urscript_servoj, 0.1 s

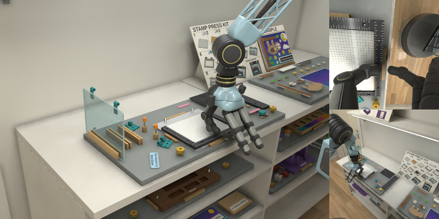R joints 11 44 46 122 -52 39 -125, 532 241 890, -4 -1 -100, -96 -29 4, 16, tips 0 -20 157, 30 123 159, 0 19 160, -30 124 157. Torso joints 539. Base. Camera -283 802 1439, 83 -37 -43, -39 -92 3
servoj([0.1854, 0.7715, 0.8009, 2.1306, -0.9051, 0.6740, -2.1845])
rq_move(229)
set_thumb([0.000, -0.020, 0.157])
set_index([0.030, 0.123, 0.159])
set_middle([0.000, 0.019, 0.160])
set_ring([-0.030, 0.124, 0.157])
set_torso([0.539])
set_base([0.000, 0.000, 0.0000])

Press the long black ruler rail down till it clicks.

servoj([0.1914, 0.7939, 0.8070, 2.1136, -0.8827, 0.7046, -2.2104])
rq_move(199)
set_thumb([0.000, -0.038, 0.169])
set_index([0.030, 0.125, 0.156])
set_torso([0.538])
